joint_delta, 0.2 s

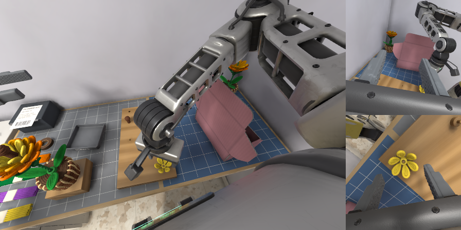R joints 96 21 -114 132 -101 71 -26, 254 -54 898, 0 -1 -100, 67 74 0, 66. L joints 34 58 -24 97 -32 71 -72, 429 183 1130, 1 -100 -2, -100 -1 0, 56. Torso joints 434. Base. Head -22 52. Camera 110 -29 1300, 57 -24 -78, -38 -92 0

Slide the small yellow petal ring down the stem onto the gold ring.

R498499499499497498501500 B500500500 E500500
